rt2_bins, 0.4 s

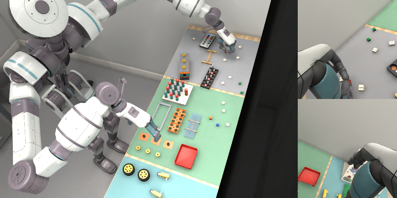R 628 -121 408, 0 0 -100, 100 0 0, 119, tips 21 -14 152, 30 130 154, 6 130 155. L 643 736 75, 0 1 -100, -100 8 0, 0, tips 24 -47 133, 28 -69 135, 9 -56 78. Base. Camera 1128 -562 1558, -40 42 -82, 83 54 -14

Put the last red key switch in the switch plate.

0 128 128 128 128 128 128 0 128 128 128 128 128 128 128 128 128 57 154 129 128 129 152 255 128 128 128 128 128 128 128 128 128 128 128 128
